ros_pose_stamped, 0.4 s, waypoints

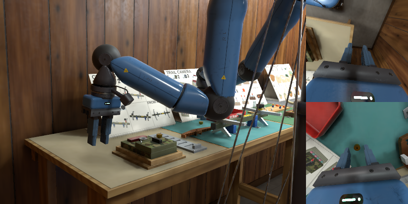R 578 -350 862, 0 0 -100, -86 50 0, 42. L 288 462 964, 7 8 -99, 0 100 8, 30. Base. Camera -431 922 1226, 72 -67 -18, -67 -74 2
right_pose: {position: {x: 0.5785, y: -0.3499, z: 0.8625}, orientation: {x: -0.498, y: 0.867, z: 0.000, w: 0.002}}
right_gripper: {position: 0.0425}
left_pose: {position: {x: 0.2883, y: 0.4617, z: 0.9643}, orientation: {x: 0.001, y: 0.999, z: 0.038, w: 0.036}}
left_gripper: {position: 0.0300}
base: {forward: 0.0000, left: 0.0000, turn_left: 0.000}

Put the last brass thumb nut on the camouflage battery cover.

right_pose: {position: {x: 0.5787, y: -0.3494, z: 0.8378}, orientation: {x: -0.498, y: 0.867, z: -0.001, w: 0.002}}
left_pose: {position: {x: 0.2884, y: 0.4618, z: 0.9643}, orientation: {x: 0.001, y: 0.999, z: 0.038, w: 0.036}}
base: {forward: 0.0001, left: 0.0001, turn_left: 0.000}
